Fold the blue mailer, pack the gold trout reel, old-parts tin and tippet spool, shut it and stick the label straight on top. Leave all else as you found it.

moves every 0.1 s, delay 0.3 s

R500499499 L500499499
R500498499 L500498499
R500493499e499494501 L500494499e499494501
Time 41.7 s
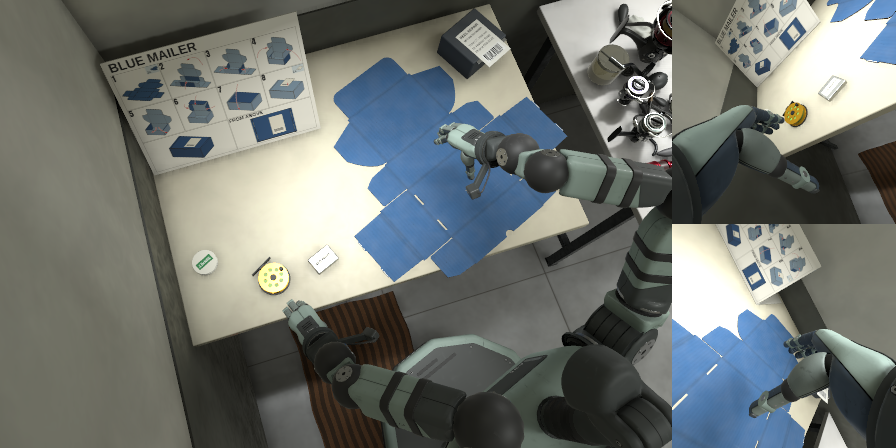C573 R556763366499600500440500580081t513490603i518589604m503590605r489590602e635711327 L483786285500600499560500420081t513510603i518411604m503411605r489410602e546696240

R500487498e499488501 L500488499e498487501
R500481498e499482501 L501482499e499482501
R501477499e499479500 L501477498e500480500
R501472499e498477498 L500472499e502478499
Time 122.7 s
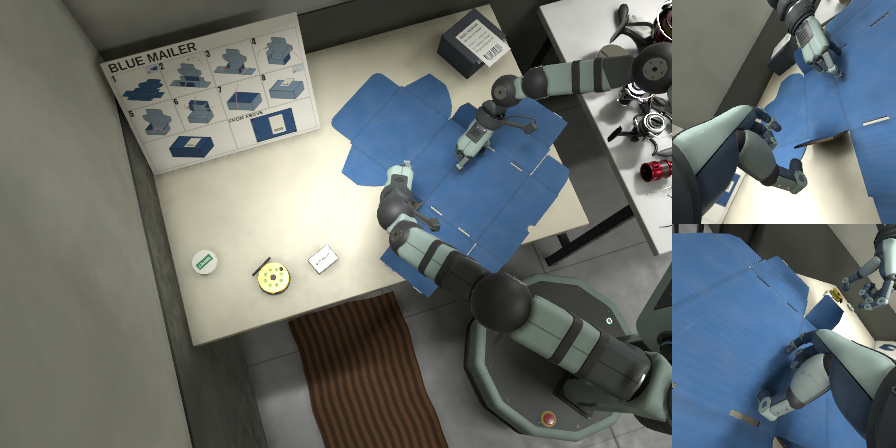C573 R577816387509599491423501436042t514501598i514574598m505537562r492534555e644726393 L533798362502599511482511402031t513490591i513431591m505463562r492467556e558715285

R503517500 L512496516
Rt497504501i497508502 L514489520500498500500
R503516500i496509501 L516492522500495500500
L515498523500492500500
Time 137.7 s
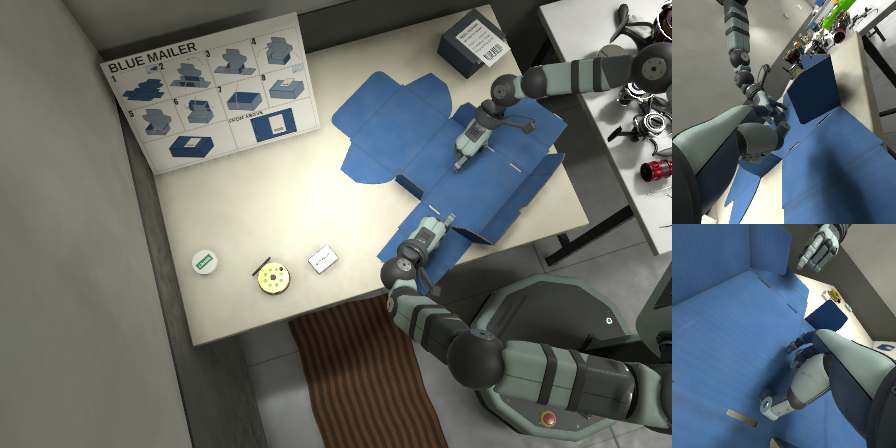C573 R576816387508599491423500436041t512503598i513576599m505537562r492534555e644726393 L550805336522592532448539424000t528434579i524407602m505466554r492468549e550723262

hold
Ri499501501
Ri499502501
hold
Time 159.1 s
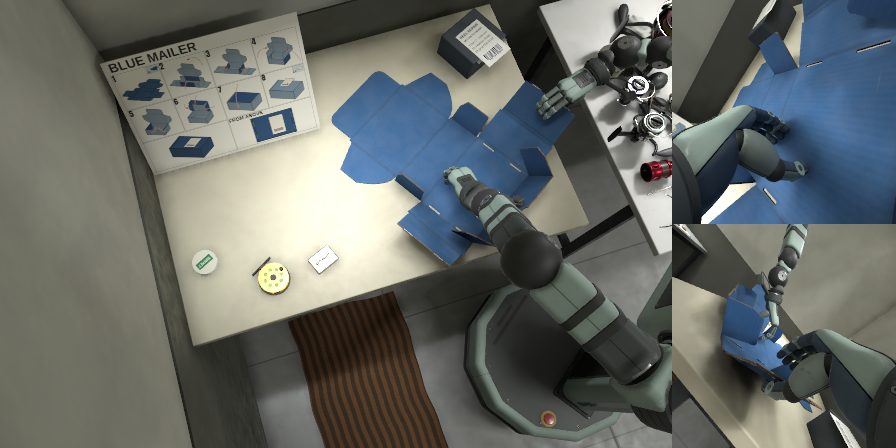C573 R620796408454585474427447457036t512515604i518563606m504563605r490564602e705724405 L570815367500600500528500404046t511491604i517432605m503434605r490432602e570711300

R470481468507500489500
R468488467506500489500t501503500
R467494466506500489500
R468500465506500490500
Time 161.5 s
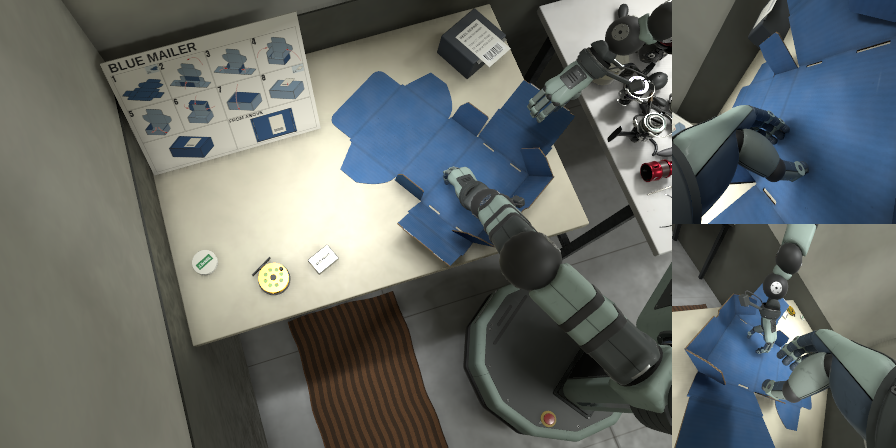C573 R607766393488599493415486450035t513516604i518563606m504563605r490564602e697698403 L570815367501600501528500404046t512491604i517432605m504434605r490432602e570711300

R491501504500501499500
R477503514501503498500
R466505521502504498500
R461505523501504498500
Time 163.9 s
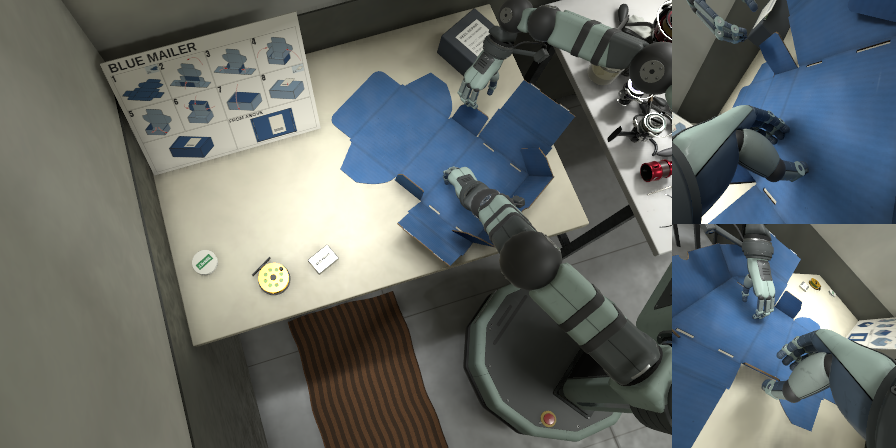C573 R579792414520597487420508440035t513516604i518563606m504563605r490564602e640725390 L570815367500600500528500404046t512491604i517432605m503434605r490432602e570711300

hold
hold
hold
hold
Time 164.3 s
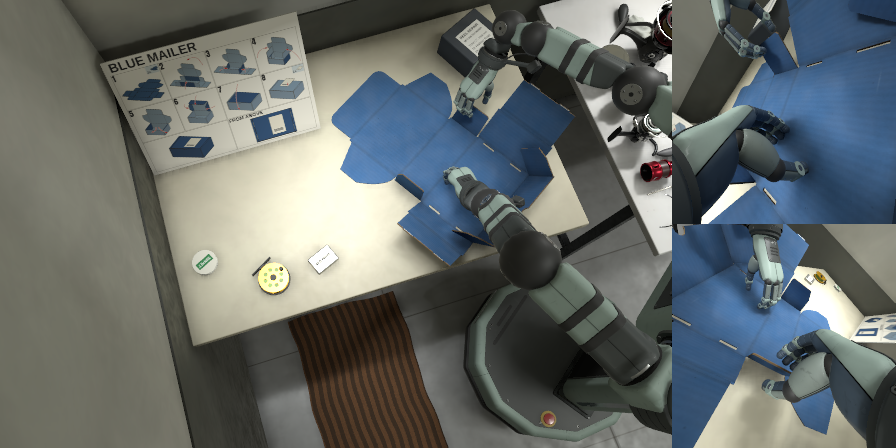C573 R579800415520597487420508440035t513516604i518563606m504563605r490564602e638736386 L570815367500600500528500404046t512491604i517432605m503434605r490432602e570711300

R501502499
R501504499e499514497
Re499516496
R501502499500499500500
hold
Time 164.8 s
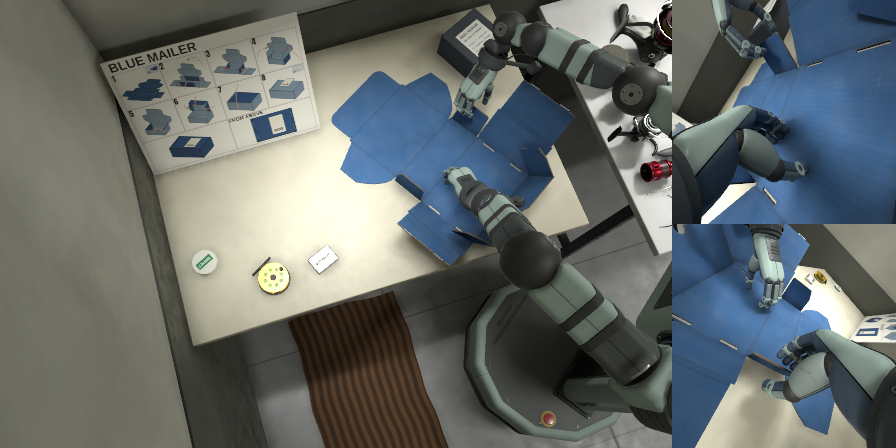C573 R579801414520597487420508440035t513516604i518563606m504563605r490564602e638735387 L570815367500600500528500404046t512491604i517432605m503434605r490432602e570711300

R500501499
hold
hold
hold
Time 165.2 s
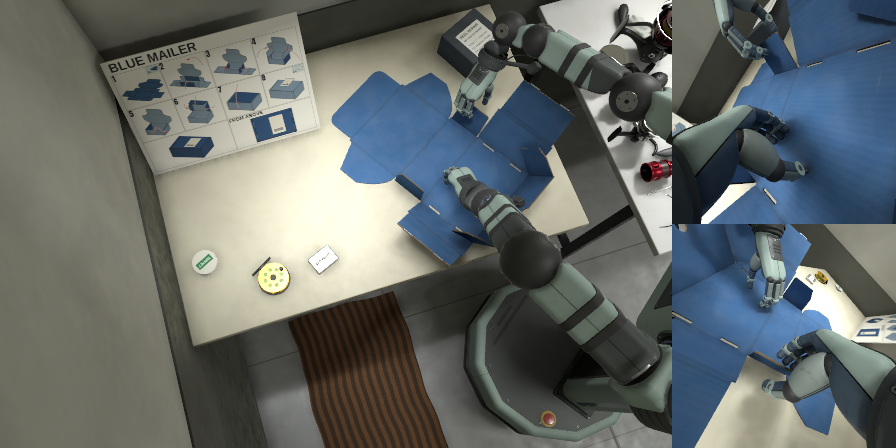C573 R580801415520597487421508440035t513516604i518563606m504563605r490564602e638739385 L570815367500600500528500404046t512491604i517432605m503434605r490432602e570711300

hold
R501501499e499496504
Re501493506
hold
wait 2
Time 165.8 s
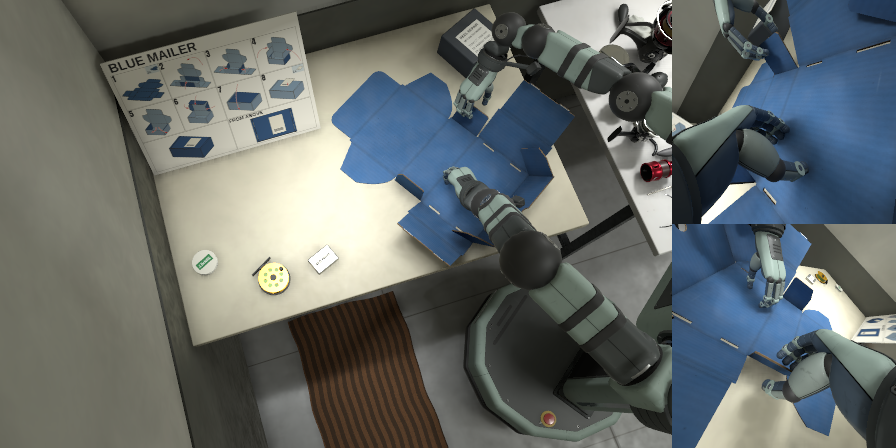C573 R580802414520597487421508440035t513516604i518563606m504563605r490564602e638739386 L570815367500600500528500404046t512491604i517432605m503434605r490432602e570711300

hold
R498502499502501502500t500501500i500498500m500498500r500498500
R498504497505502505500t500504500i500494500m500495500r500495500
R498502496505502506500m500495500r500495500
R498501495t500504500i500494500m500495500r500495500
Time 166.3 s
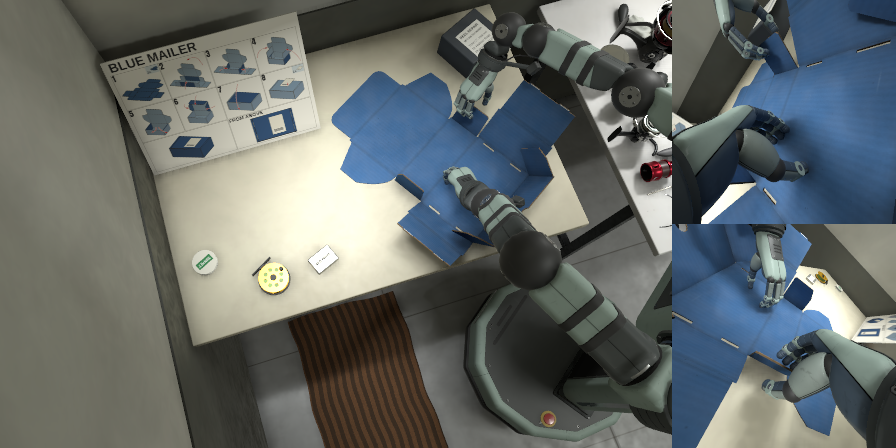C573 R580802414520597487421508440035t513516604i518563606m504563605r490564602e639737387 L570815367500600500528500404046t512491604i517432605m503434605r490432602e570711300

R496501496t500503500i500494500m500495500r500494500
R496501497t500503500i500494500m500495500r500494500
R496501496t500503500i500494500m500495500r500494500
R497501496t500503500i500494500m500495500r500494500
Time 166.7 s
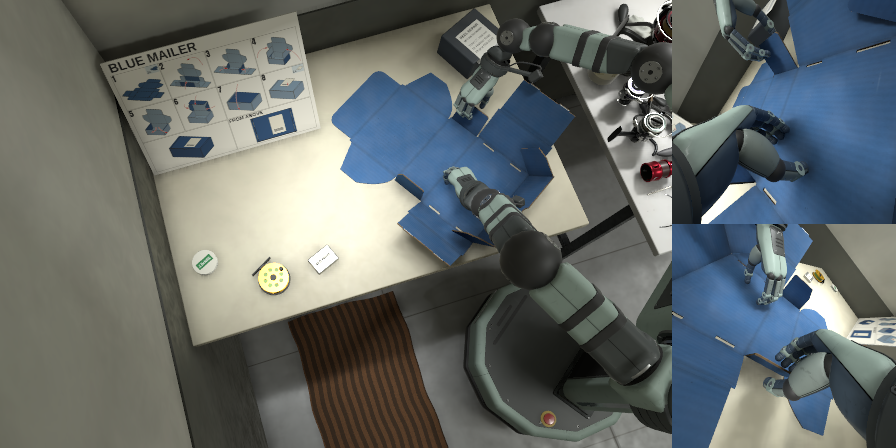C573 R578803413513599492419506442025t513520604i518557606m504558605r490558602e643726393 L570815367500600500528500404046t512491604i517432605m503434605r490432602e570711300

R497500496t500504501i500494500m500495500r500494500
R497500496i500494500m500495500r500494500
R496500496t500505500i500493500m500495500r500494500
R496500496t500507500m500495500r500495500
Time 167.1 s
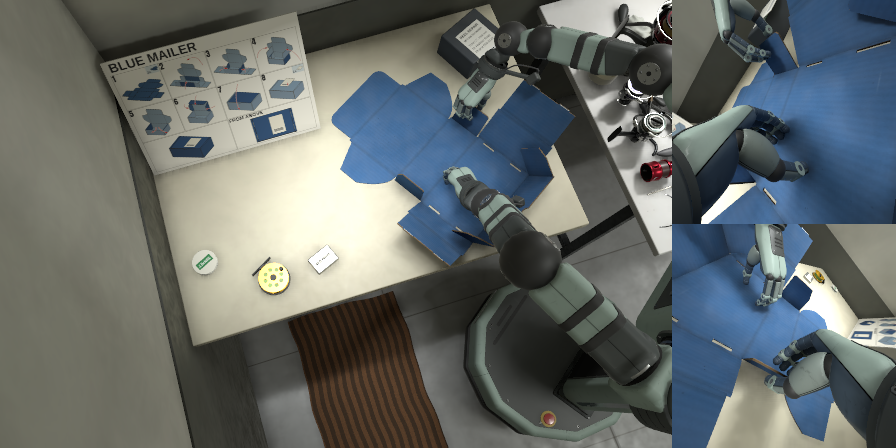C573 R577803412513599492419506442015t513523604i518550606m504551605r490551603e642726392 L570815367500600500528500404046t512491604i517432605m503434605r490432602e570711300

Rt500503499i500497499m500499500r500499499
R499501499t500510497i500496498m500499499r500497499
Rt501517494i499494497m500498498r501496498
Rt502521491i499493496m500496497
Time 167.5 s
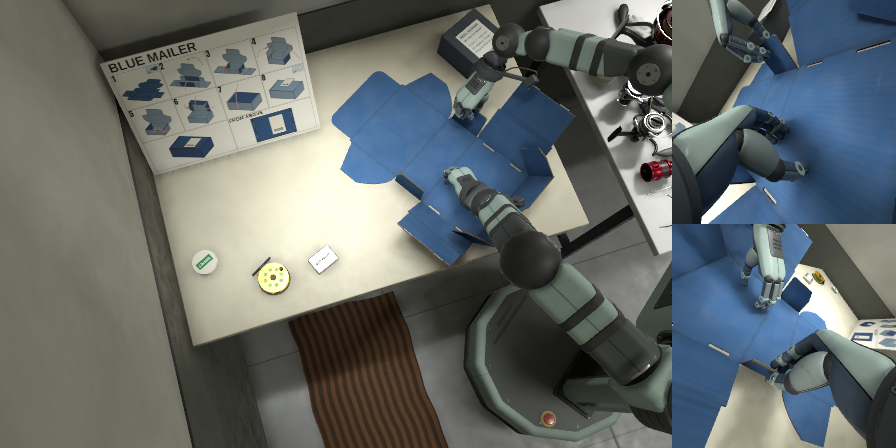C573 R576803410513599492419506442005t513526605i518543606m504545606r489545603e642726391 L570815367500600500528500404046t512491604i517432605m503434605r490432602e570711300

Rt502520492r501495498
R501499497501498499500t503522492i500492496m500496499
R506495492502493496500t503521492
R511492487504489495500
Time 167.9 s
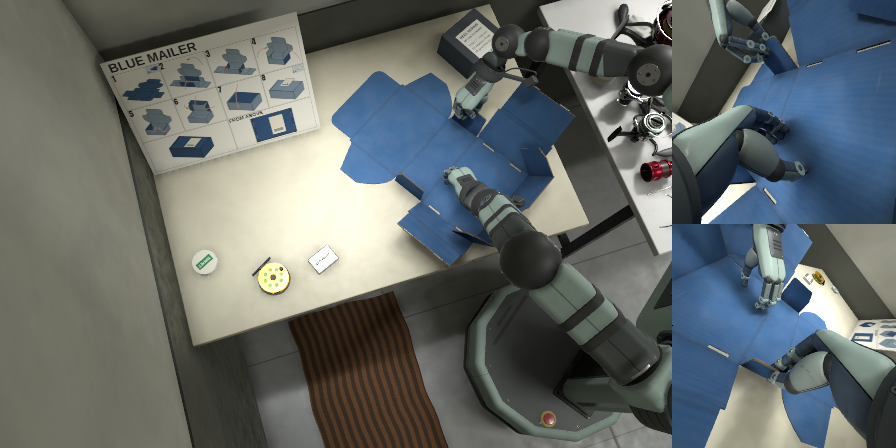C573 R576803410513599492419506442000t512528604i517538604m504543604r490545603e642726391 L570815367500600500528500404046t512491604i517432605m503434605r490432602e570711300

R515492484506489496500i502489495
R517495484508491498500
R518498483510493501500 L500514494t501492500
R518501483512496504500i501486494r500499499e504461493 Lt502491500
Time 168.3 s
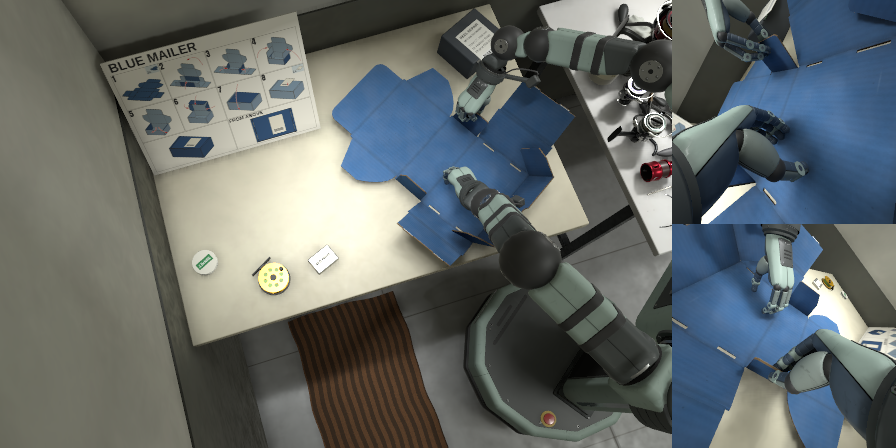C573 R578801407517598497425511435000t511530604i514540604m503543604r490544602e641720391 L570815367501600500528500404046t512492604i517433605m504434604r490432602e570711300

R518503483513498506500e504465492 Lt502490500
R518508482513500507500 Lt502489500
R518513483512500508500
R518518485511500509500i499489495m500499500
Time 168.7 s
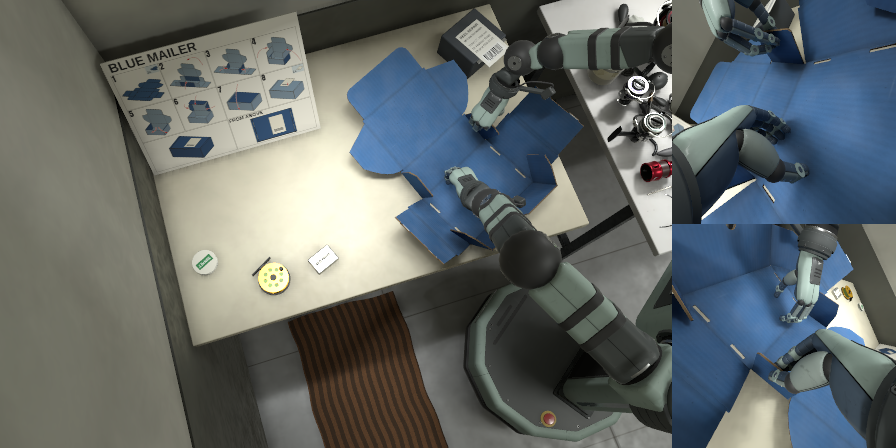C573 R585800401514598514432520430000t512530604i516541605m503541604r490541601e643704390 L571815367501600500528500404046t511494604i518434605m504435604r490432602e570711300

R516522488510500508500
R512521492507500506500 L498515496
R506516498
L498516497i499501500
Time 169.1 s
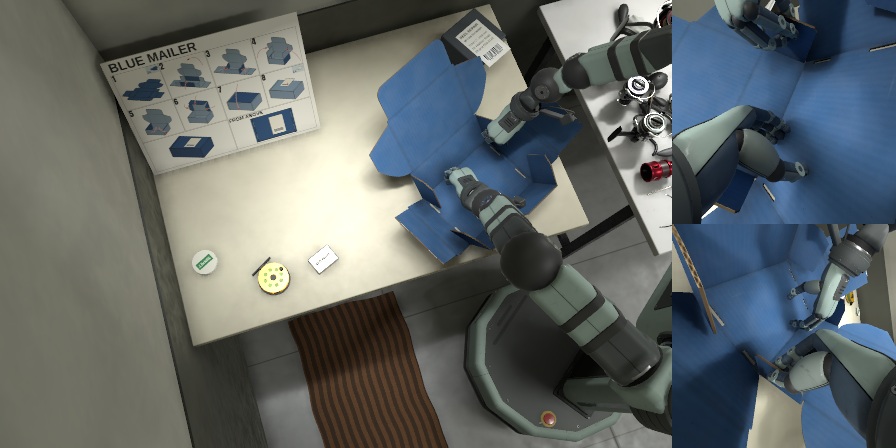C573 R591802395501595532429523434000t513529604i517539604m503540603r490542601e645694388 L571815366501600500528500404046t511492604i518433605m504434605r490432602e570711300

Lt502490500
hold
R499507504t502526489i499485492m500498499r500499500 Li499502500
R499506504t502527488i499484492
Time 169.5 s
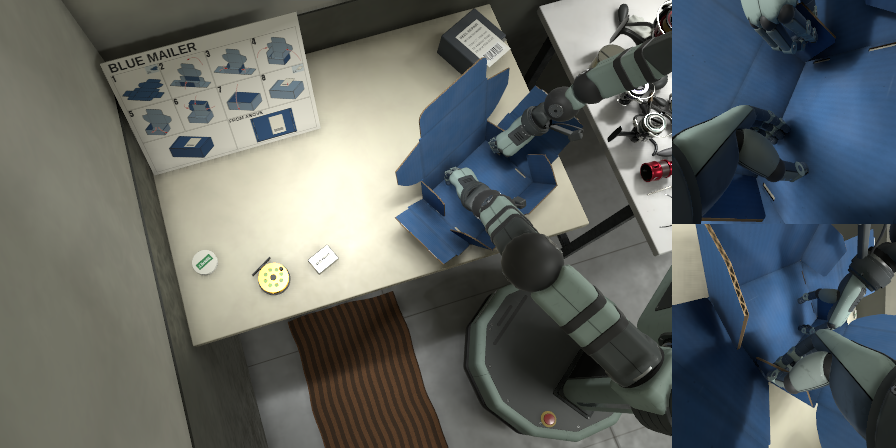C573 R594806392495592538427523435000t513529604i516539604m503541603r490542601e645695388 L571815366501600500528500404046t511492604i518433605m503434605r490432602e570711300

Rm501497498
Rt502527487r500499499
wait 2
R500506503501502500500
R503507502502504501500
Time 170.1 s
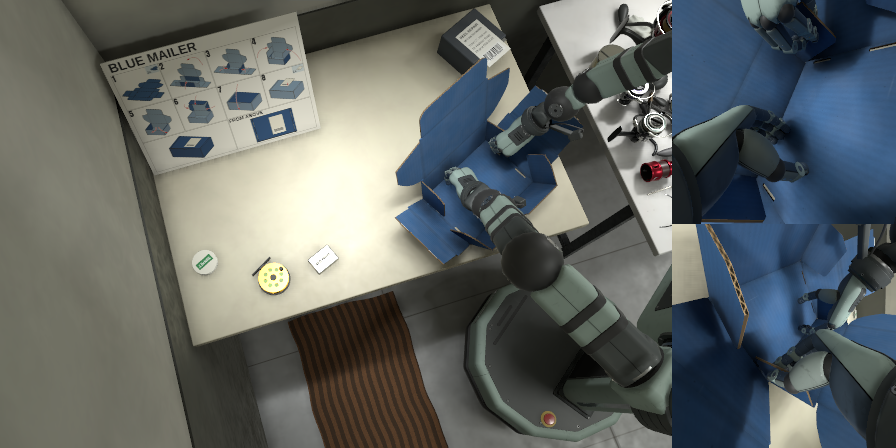C573 R594806392495592538427523435000t514529604i517539604m504540603r490541601e646695388 L571815366501600500528500404046t511492604i518433605m503434604r490432602e570711300

R505508502502506501500
R506508501503507500500
R506507501503506500500
R506506502 L497515495
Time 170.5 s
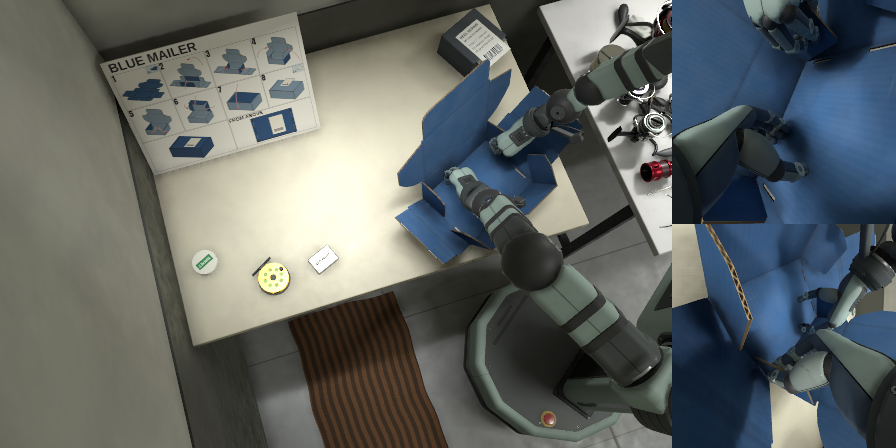C573 R594806392494592540425522438000t513529604i517539604m504541603r490541601e646694388 L571815367501600500528500404046t511493604i518434605m504434604r490432602e570711300

hold
R505506503
hold
hold
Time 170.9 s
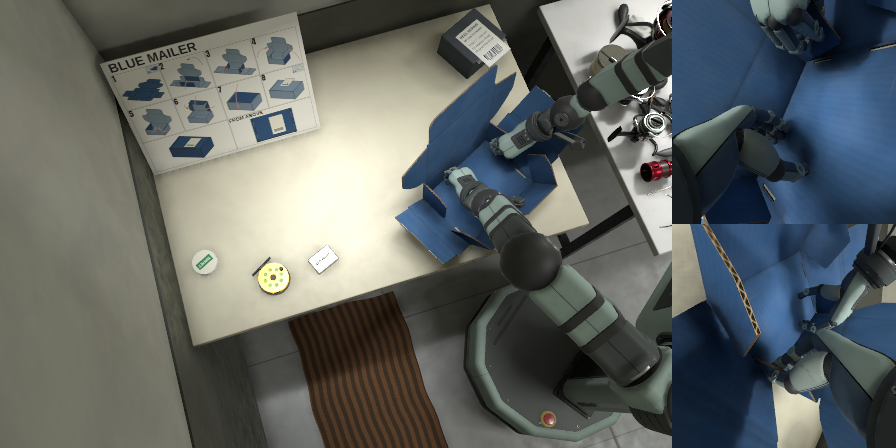C573 R595807391494590542421522443000t513530604i517539605m504542604r489543601e646694388 L570815366501600500528500404046t512493604i518434605m504434604r490432602e570711300

R504506503 L502488496
L505475491t501491500i499500501m500499501r500499500
R504505502 L509465490502500501500t500502500i500497500m500497500r500498500
L513465484t500508500i500495500m500495500r500497500
R504504501 L518470478502498501500t500508500r500497500
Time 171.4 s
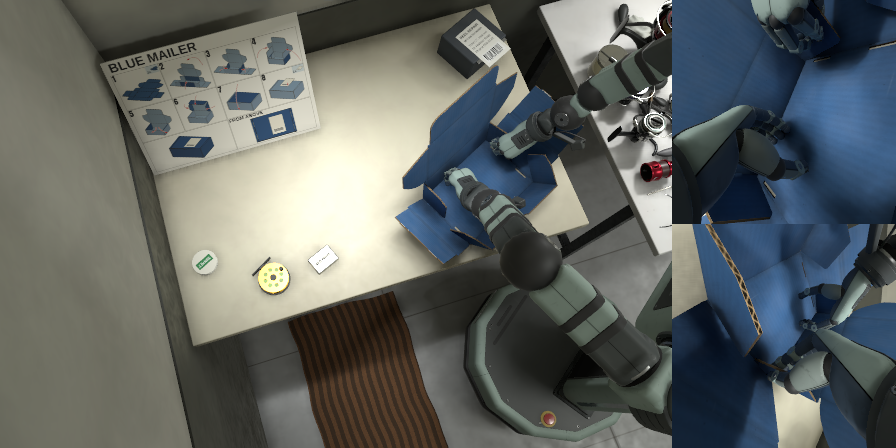C573 R595807392495590542421522443000t513530604i517539605m504542603r489542601e646694388 L571814365501600498528498404040t513487604i518434605m504434605r490432602e570709300

L524479472502497501500
L528485468503496501500
R503505501 L529487466503496501500
L530488465502497501500
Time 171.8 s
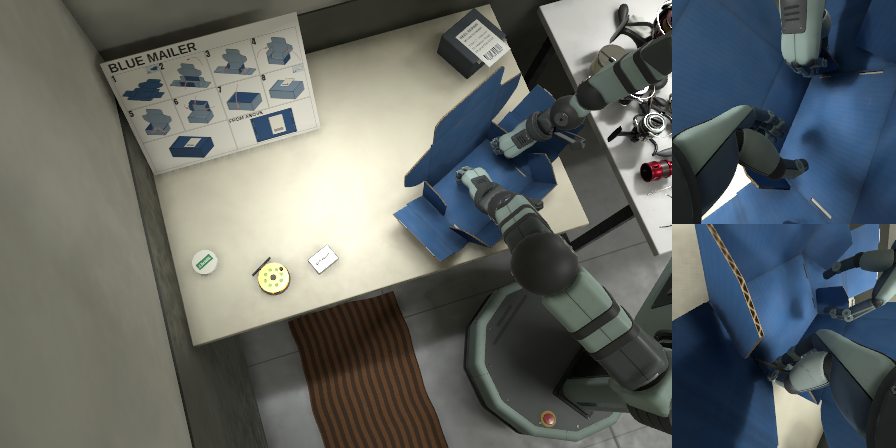C573 R595807392495590543421523443000t513530604i517539605m504542603r489542601e646694388 L575800359500600501529501404048t513490604i518430605m504430605r490429602e571695295

L527490467502497501500
L517494479e505494501
Le500500499
Rt502526489i498483491m499496499r501497499
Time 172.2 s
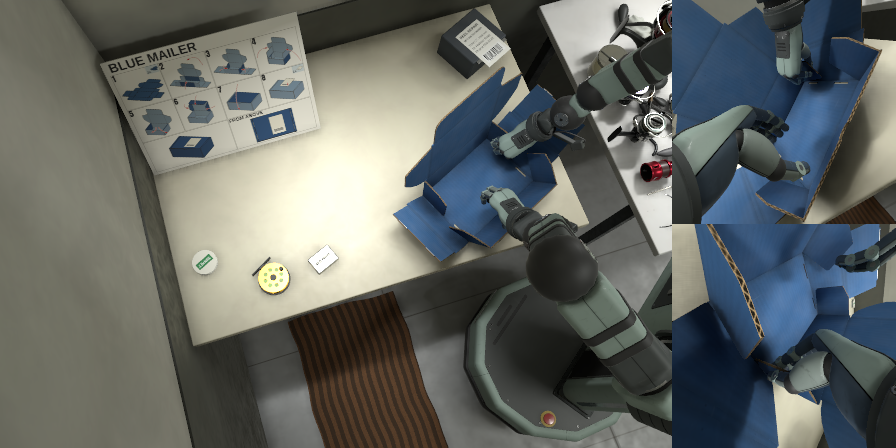C573 R595808392495590543421523443000t513530604i517539605m504542603r489542601e646694388 L587794345498600505534506406050t513492604i517429605m504429605r490428602e574686292

R503506501
R503505502 L501500500
hold
hold
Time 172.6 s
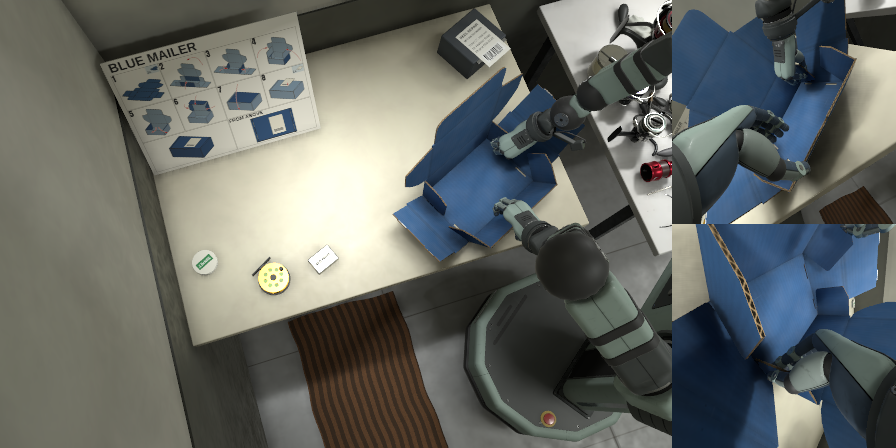C573 R596808392495590543421523443000t513529604i517539604m504542603r490542601e646694388 L591792339497600507535507407050t513492604i517429605m504429605r490428602e575684292

L503509500503497502500
R502505502 L504517500507494503500
L503520502507494503500
L499519504505495502500
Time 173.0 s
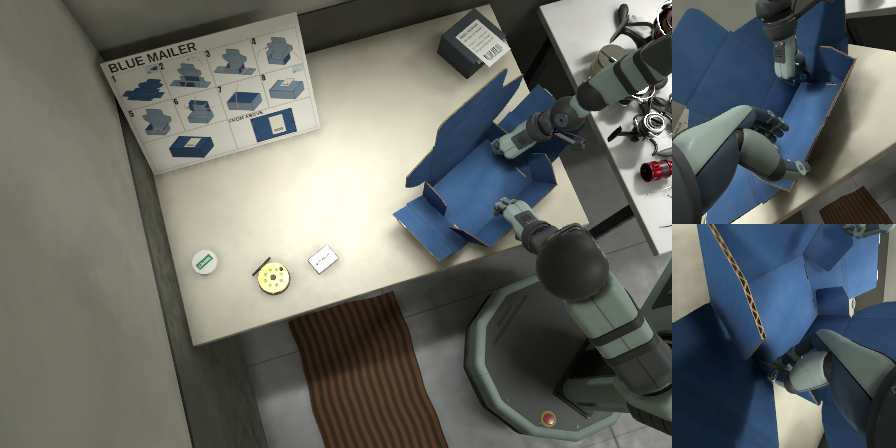C573 R596808392495590542421522443000t513529604i517539604m503542604r490541601e646694388 L592792339497600506535507407050t513492604i517429605m504429605r490428602e575684292

L496519505503495502500
L495517506503496502500
L497510504502498501500
hold
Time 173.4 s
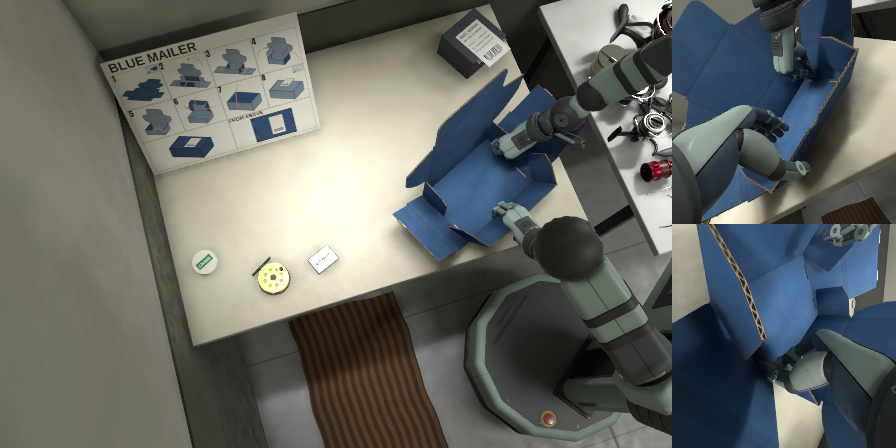C573 R596808391495590542421522443000t513529604i517539604m503542604r490541601e646694388 L592800340493599515542516411050t513492604i517429605m504429605r490428602e578693301

L500500500
hold
hold
hold
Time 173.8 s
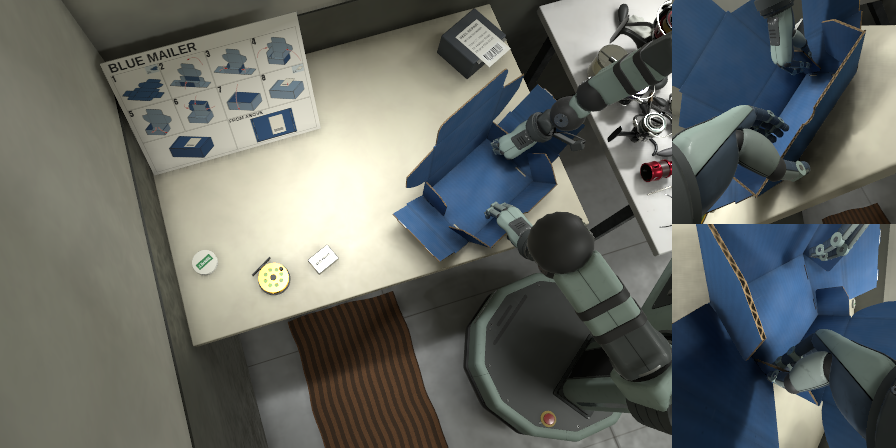C573 R596808391495590543421523443000t513529604i517539604m503542604r490541601e646694388 L590805342491598517545519413050t513492604i517429605m504429605r490428602e579699304

hold
L500500501
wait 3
Lt500495500i500504500m500503500r500503500
Lt500494500i500506500m500505500r500505500
Lt500494500
Lt500495500i500505500m500505500r500505500
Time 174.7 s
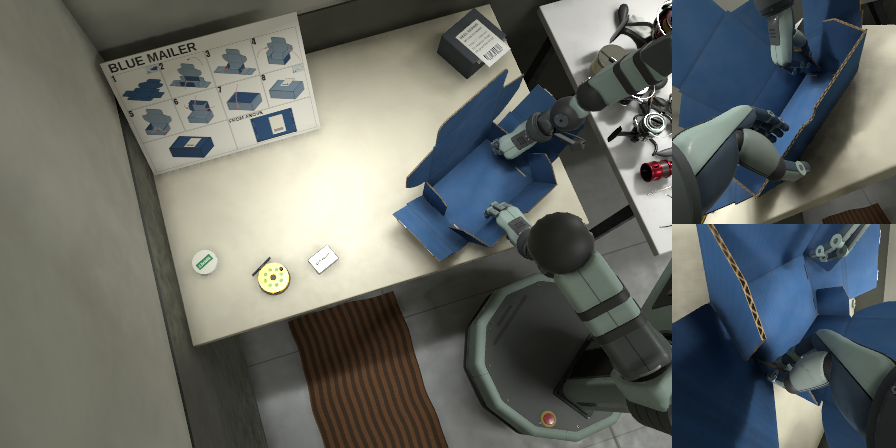C573 R596808391495590543421523443000t513529604i517539604m503542604r490541601e646695388 L590805342491598517545519413050t513492604i517430605m504429605r490429602e579699304

Lt500496500i500505500m500504500r500505500
Rm501496498r500499500 Lt500496500m500504500r500505500
Lt500497500i500504500m500504500r500505500
Lt500497500i500504500m500504500r500505500
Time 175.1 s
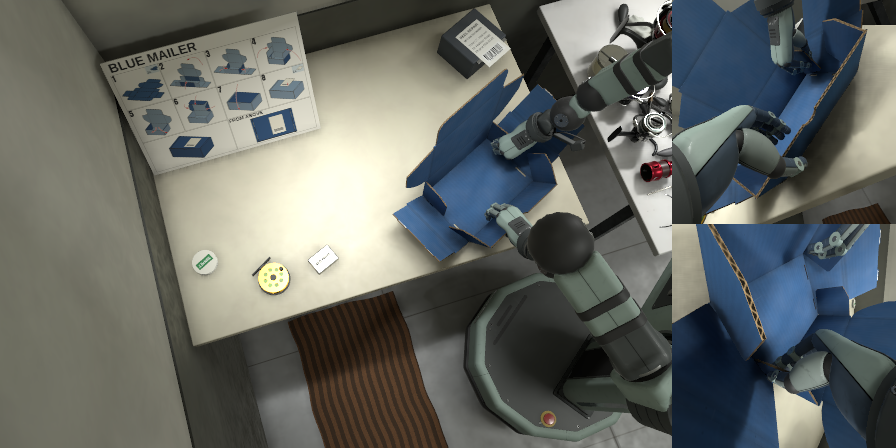C573 R596808391495590543421523443000t513529604i517539604m503542604r490541601e646695388 L590805342491598517545519413037t513485604i517436605m504435605r490435602e579699304

Lt500497500i500504500m500504500r500505500
Lt500496500i500504500m500504500r500506500
Li500504500m500504500r500506500
Lt499496500i500504500m500504500r500506500
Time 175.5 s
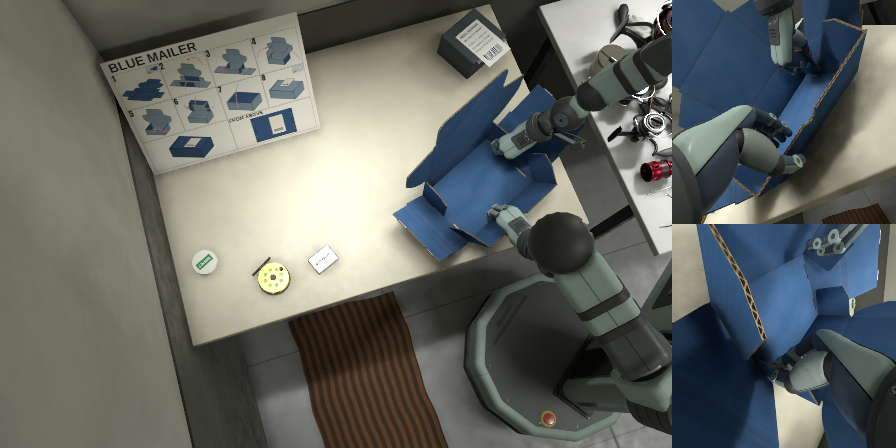C573 R596808392495590543421523443000t513529604i517539604m504541604r490541601e646695388 L590805342491598517545519413028t513482604i517442605m504440605r490441602e579699304

Lt499496500i500504500m500504500r500506500
Lt500496500i500504500m500504500r500506500
Lt500496500i500504500m500504500r500506500
Lt500496500i500505500m500504500r500506500
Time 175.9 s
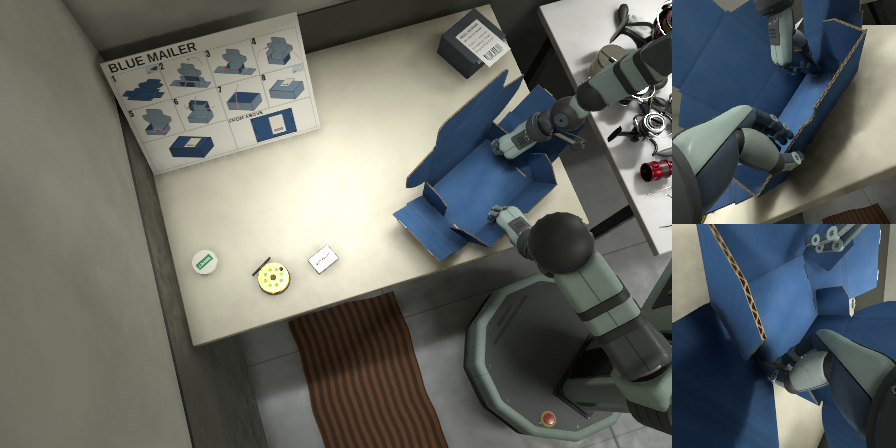C573 R596808392495590543421523443000t513529604i517539604m504541604r490541601e646695388 L590805342491598517545519413019t513477604i517447605m504445605r490448602e579699304

Lt500495500i500505500m500504500r500505500
Lt500495500i500505500m500504500
Lt500495500i500505500m500505500
Lt500501500i500504500m500505500
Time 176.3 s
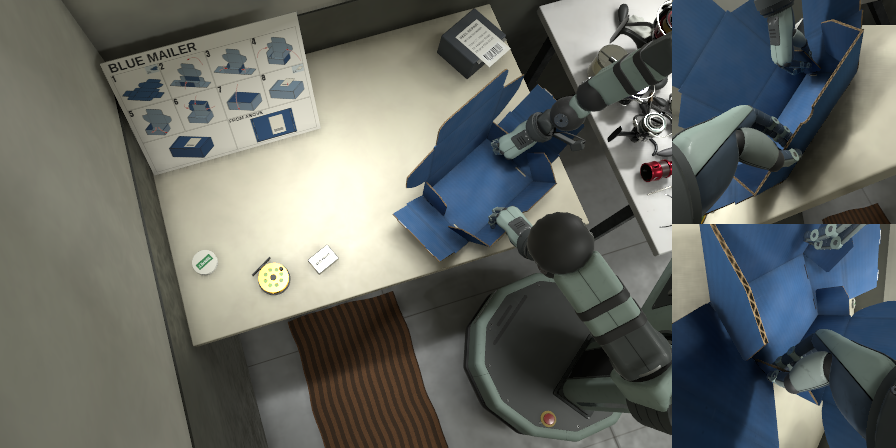C573 R596808392495590543421523443000t513529604i517539604m504541604r490541601e646695388 L590805342491598517545519413010t513473604i517452605m504450605r490456603e579699304

Li500501499m500505500
Lt501490497i500506498m500501499r500503500
Lt503473489i499513494m500504497
Lt505463479i498521489m500507495
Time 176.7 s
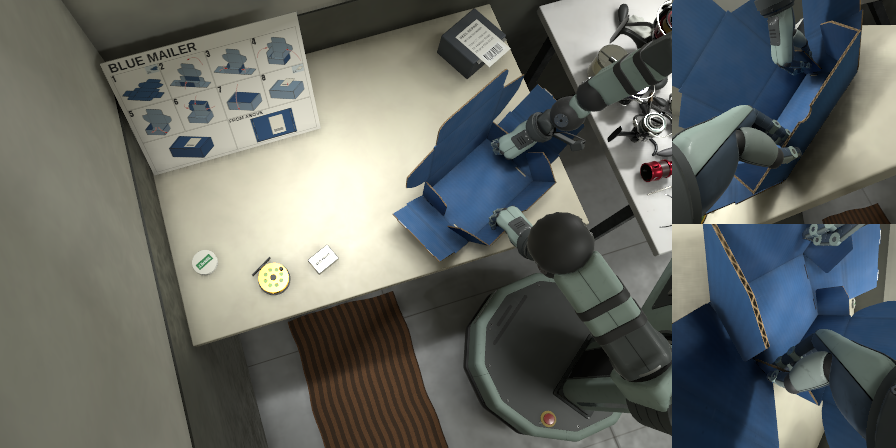C573 R596808392495590543421523443000t513529604i517539604m504541604r490541601e646695388 L590805342491598517545519413004t513472605i518455606m504456605r490458603e579699304

Lt505463477i497525486m501508495
Li497527485m501509495r500501499
Lr501507496
Li497526485
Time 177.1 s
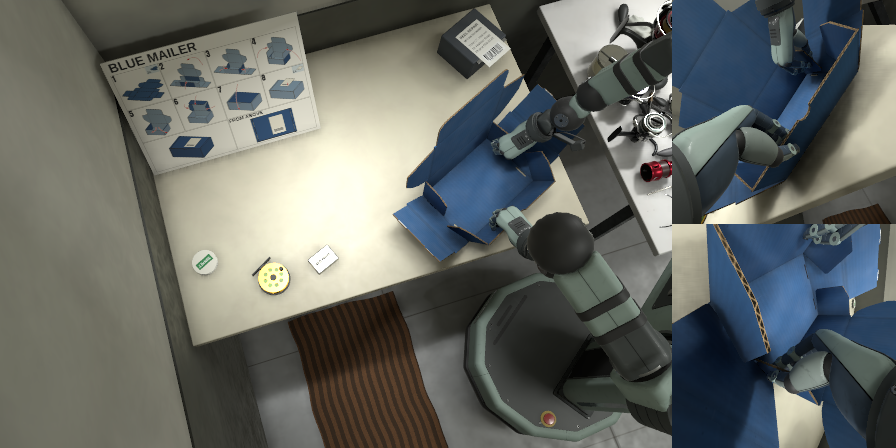C573 R596808392495590543421523443000t513529604i517539604m504541604r490541601e646695388 L590805342491598517545520413000t514466604i518455606m503458604r490460603e578699304

Lr501505498
Lr501502499
L499501502498496499500
L495500505496492498500
L493501508496490497500
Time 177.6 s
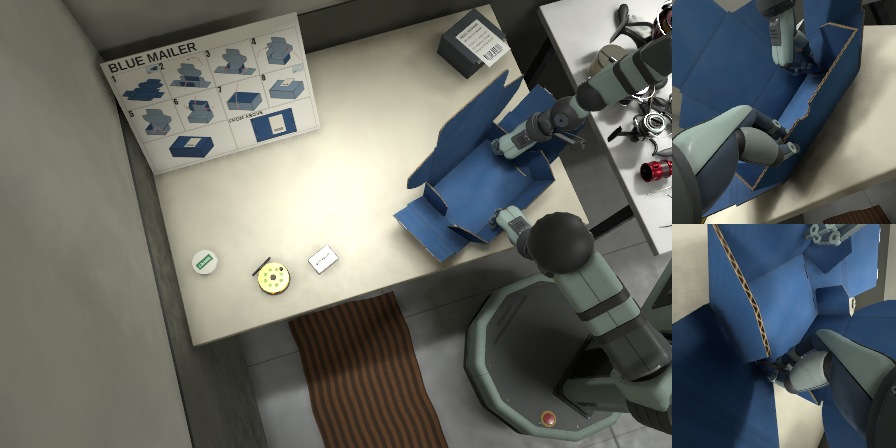C573 R596808392495590543421523443000t513529604i517539604m504541604r490541601e646695388 L590804343491598518545520413000t514467604i518456606m506457604r489462602e579699304

L491502509496490498500r501505498
L491504509496491498500
R502505502 L491504509496492497500
L491505509496493497500t504464477i497523487r503506496
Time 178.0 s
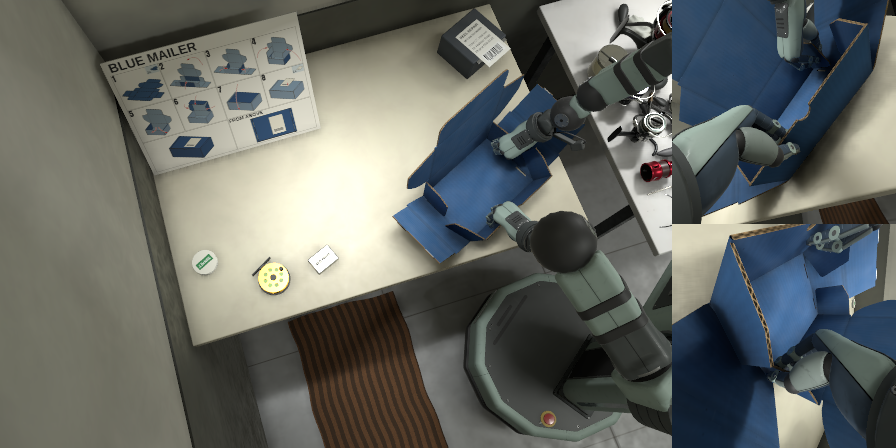C573 R596808392495590543421522443000t513529604i517539604m504542604r490542601e646695388 L588804345492599513555515418000t514467604i518457605m505458604r489461602e579699304

R502506502t501525489i498482490r500497499 L490505509497493497500
L493505506498495498500r503509495
hold
hold
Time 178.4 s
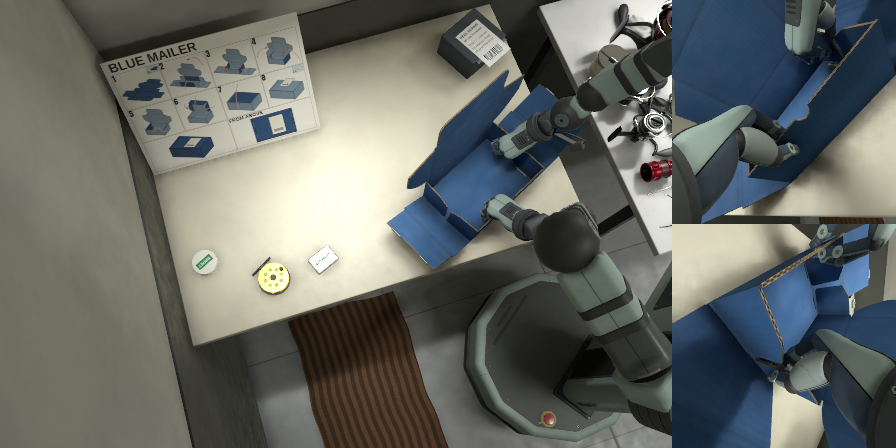C573 R596808392495590543421523443000t513529604i517539604m504541604r490541601e646695388 L585803348495600507564509424000t513467604i518458605m506457604r489458603e580698304

R502505500504501504500 Lt505465478i497522487m499510494r502511494
R502505499508500510500
R503505500510500512500
R502504500511500512500 Lm503508495
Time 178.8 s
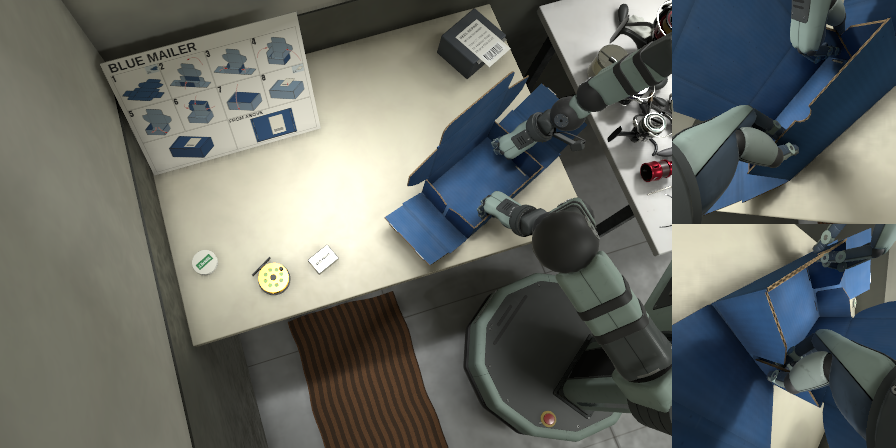C573 R596809392495590543421523444000t513529604i517539604m504541603r490540601e646695388 L585803349496600505566507425000t512467604i518458605m505457604r489457604e579698304

R502504500510498513500
R502504500508496514500 L498504500
R503505500506494514500
R502504500505494514500
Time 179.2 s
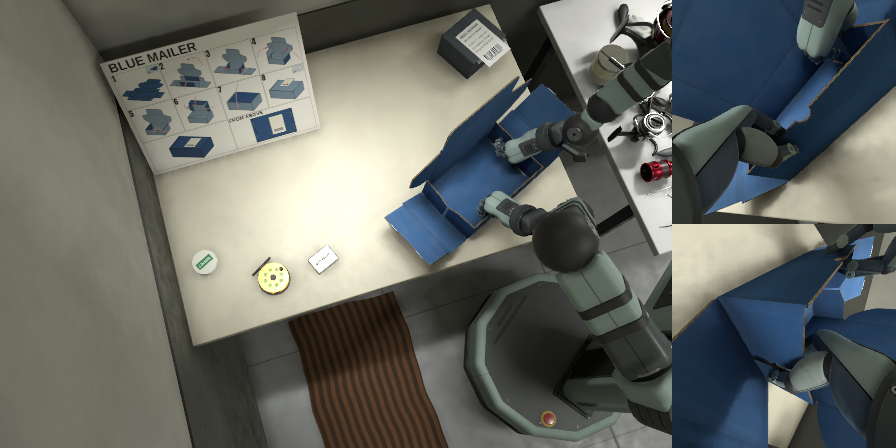C573 R596809392479580556417516446000t512529604i517539604m504541604r489541601e647699391 L585803349496600505566507425000t512467604i518458605m503457604r490457603e580698304

R502503501504496509500t503526489r501496498 L498505500
Lt506465478m499509494
R500503501 L498504499
hold
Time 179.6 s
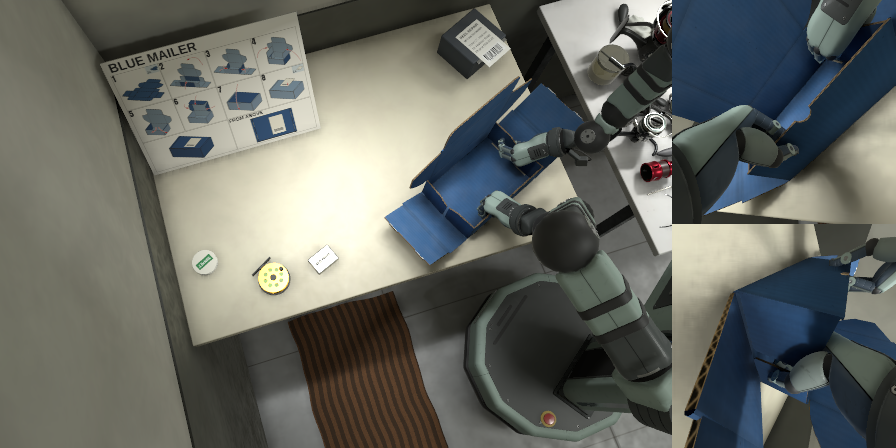C573 R597809391460570559420504440000t512529604i517538604m504541604r489541601e651708396 L585803349496600505566507425000t512467604i518458605m505457604r490457603e579698304

R500503501500500500500 Lt504472485i498516491m502507496r501508496
R500502501498500498500 Lt501490497i499506498m501502499r500503499
R500502502497500497500 Lt500501500i500499500m501500500r500499500
R500502502498500497500 Lm500499500
